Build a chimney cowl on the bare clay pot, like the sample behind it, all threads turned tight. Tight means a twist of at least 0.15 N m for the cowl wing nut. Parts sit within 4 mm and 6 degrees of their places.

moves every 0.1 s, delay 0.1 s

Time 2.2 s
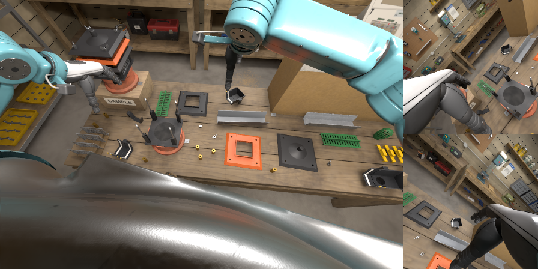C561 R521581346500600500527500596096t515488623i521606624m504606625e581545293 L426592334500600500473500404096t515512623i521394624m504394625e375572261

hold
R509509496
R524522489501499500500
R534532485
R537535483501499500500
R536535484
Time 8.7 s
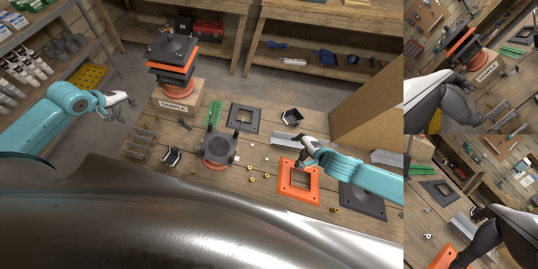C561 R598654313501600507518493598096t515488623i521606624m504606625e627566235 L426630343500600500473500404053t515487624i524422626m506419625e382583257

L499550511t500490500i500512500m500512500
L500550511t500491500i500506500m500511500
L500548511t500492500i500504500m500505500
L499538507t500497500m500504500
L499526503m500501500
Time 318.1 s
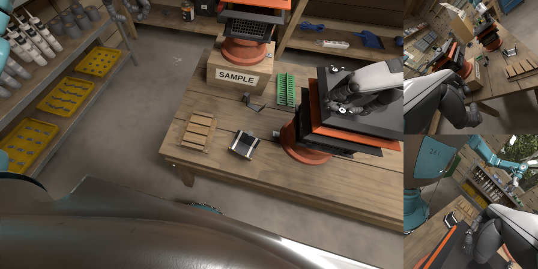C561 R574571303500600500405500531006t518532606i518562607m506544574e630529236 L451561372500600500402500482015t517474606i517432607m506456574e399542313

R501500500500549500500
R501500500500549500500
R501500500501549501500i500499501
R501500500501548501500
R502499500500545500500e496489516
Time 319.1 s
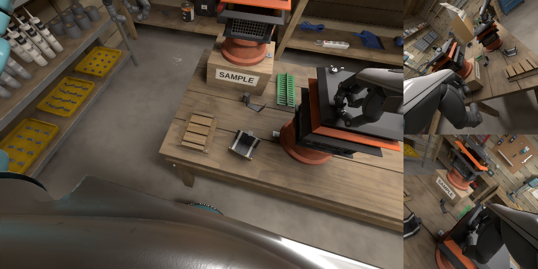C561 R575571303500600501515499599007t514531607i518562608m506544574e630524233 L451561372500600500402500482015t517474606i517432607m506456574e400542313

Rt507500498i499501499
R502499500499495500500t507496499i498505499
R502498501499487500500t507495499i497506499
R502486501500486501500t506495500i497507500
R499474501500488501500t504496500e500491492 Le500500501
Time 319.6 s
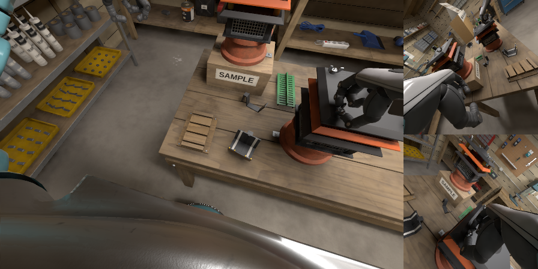C561 R575571303501600500506500600012t519528606i517566607m506544574e630525231 L451561372500600500402500482015t517474606i517432607m506456574e399542313

R487471510500488500500t501498500i499501500
R473477520501486500500t497500500i500499500
R463483528502484501500t495502500i500498500
R458488532502482501500
R456490533502480501500e480486541
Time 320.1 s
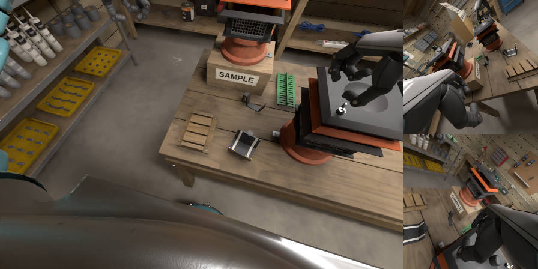C561 R565559310500600502481498598016t519525606i517569608m506544574e627518239 L451560372500600500402500482015t517474606i517432607m506456574e399542312

R455490534503480501500e477489541
R456490533503481501500e475494540
R458491532503481502500e474498538
R472495522502487502500
R488497509
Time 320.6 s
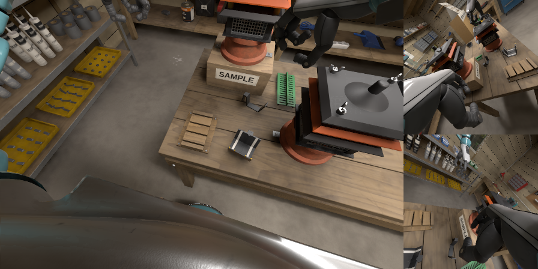C561 R542553327497600505448495585014t517526606i517568608m506544574e614513261 L451560372500600500402500482015t517474606i517432607m506456574e399542313

hold
R501500500501500500500
hold
hold
hold
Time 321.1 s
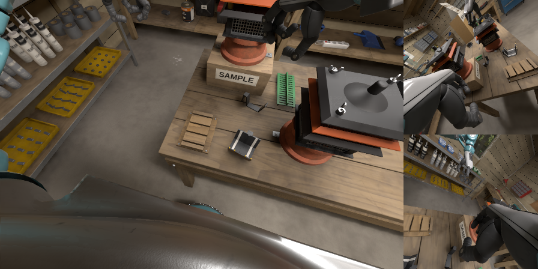C561 R539553330496600506444493583014t517526606i517568608m506544574e612514263 L451561372500600500402500482015t517474606i517432607m506456574e399542313

hold
hold
hold
hold
hold
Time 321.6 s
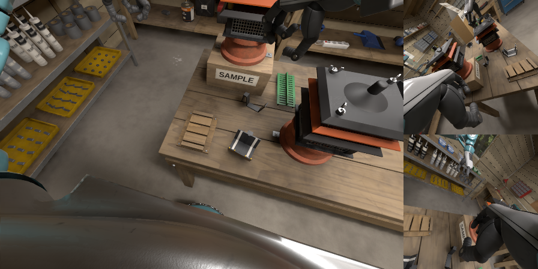C561 R539553330496600506444493583014t517526606i517568608m506544574e612514263 L451561372500600500402500482015t517474606i517432607m506456574e399542313

hold
hold
hold
hold
hold
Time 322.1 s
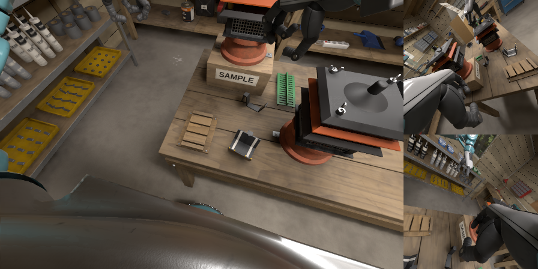C561 R539553330496600506444493583014t517526606i517568608m506544574e612514263 L451561372500600500402500482015t517474606i517432607m506456574e399542313

done
